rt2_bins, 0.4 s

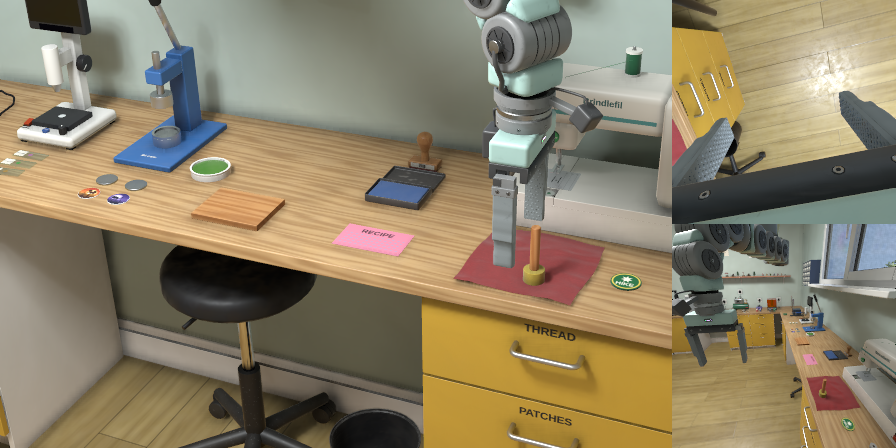R 729 -140 310, 0 0 -100, 0 -100 0, 110. Camera 1068 -1290 996, -40 78 -49, 90 43 -5

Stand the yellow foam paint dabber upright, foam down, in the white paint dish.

0 128 128 122 128 128 128 0
